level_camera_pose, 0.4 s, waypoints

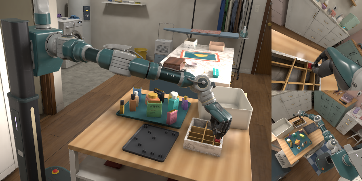R 367 539 914, 1 100 -2, 80 -2 -60, 4, tips 15 32 124, 16 57 126, 7 45 63, -10 42 56, -22 42 51. Base. Camera 618, 2 37 93, 100 -4 0
R592635478501600498580498440004t500500500i500500500m500500500r500500500l500500500 B500500500

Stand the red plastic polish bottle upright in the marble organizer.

R592635478501600498580498440000t502519494i503482493r499499501l501499501
